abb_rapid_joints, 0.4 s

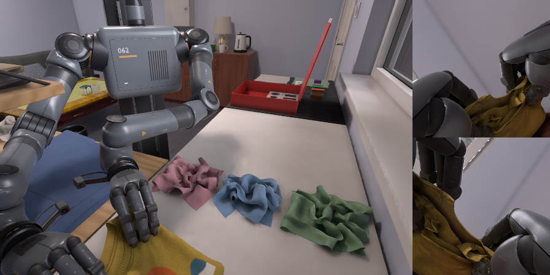R joints 32 33 -8 73 104 -33 -65, 768 -219 857, 62 47 -63, 50 38 78, 3, tips 17 42 121, 25 61 125, 6 62 126, -13 55 121. L joints 54 -3 -50 67 137 70 -99, 698 -154 865, 77 7 -63, -63 -8 -77, 4, tips 18 -39 122, 25 -60 125, 6 -59 125, -13 -54 121. Torso joints 554. Base. Camera 989 -153 1199, -80 37 -47, 42 91 0
T_ROB_R: MoveAbsJ [31.8,33.4,-8.1,72.5,104.0,-33.5,-65.3], vmax, fine, tool0;
T_ROB_R: g_MoveTo 3.2;
T_ROB_R: Set_thumb [17.5,42.0,121.4];
T_ROB_R: Set_index [24.8,61.2,125.3];
T_ROB_R: Set_middle [5.6,62.2,125.7];
T_ROB_R: Set_ring [-13.3,54.7,121.2];
T_ROB_L: MoveAbsJ [54.2,-2.6,-50.1,67.4,137.0,70.0,-99.2], vmax, fine, tool0;
T_ROB_L: g_MoveTo 3.9;
T_ROB_L: Set_thumb [17.7,-39.3,122.2];
T_ROB_L: Set_index [24.7,-60.0,125.3];
T_ROB_L: Set_middle [5.6,-59.5,125.0];
T_ROB_L: Set_ring [-13.2,-53.7,121.5];
Set_torso [554.1];
Set_base [0.0,0.0,0.0];

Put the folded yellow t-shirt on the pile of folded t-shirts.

T_ROB_R: MoveAbsJ [31.4,35.1,-9.3,72.2,103.4,-35.6,-64.1], vmax, fine, tool0;
T_ROB_R: g_MoveTo 0.0;
T_ROB_R: Set_thumb [21.5,70.5,106.0];
T_ROB_R: Set_index [22.8,38.1,115.2];
T_ROB_R: Set_middle [5.6,49.4,119.4];
T_ROB_R: Set_ring [-13.3,53.4,121.3];
T_ROB_L: MoveAbsJ [56.5,-3.7,-52.7,64.4,141.4,72.6,-97.3], vmax, fine, tool0;
T_ROB_L: g_MoveTo 0.0;
T_ROB_L: Set_thumb [21.9,-70.9,105.7];
T_ROB_L: Set_index [22.7,-35.9,114.4];
T_ROB_L: Set_middle [5.6,-47.8,119.2];
T_ROB_L: Set_ring [-13.2,-51.3,120.6];
Set_torso [553.0];
